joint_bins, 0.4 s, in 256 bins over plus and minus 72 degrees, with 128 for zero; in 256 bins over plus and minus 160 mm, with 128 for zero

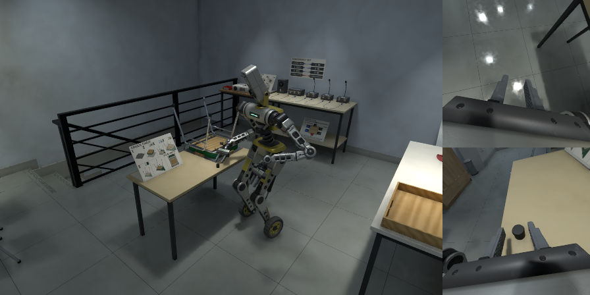R joints -43 0 21 110 -98 42 -87, 269 -251 674, 78 37 -50, 42 -91 0, 48. L joints -22 54 -19 128 -164 56 41, 329 267 720, 52 -7 -85, -14 -99 0, 34. Torso joints 375. Base. Camera 1448 1490 1720, -52 -75 -40, -82 57 0

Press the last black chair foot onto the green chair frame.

135 128 125 117 129 126 122 111 128 128 128 128 128 128 128 78 128 128 128 128
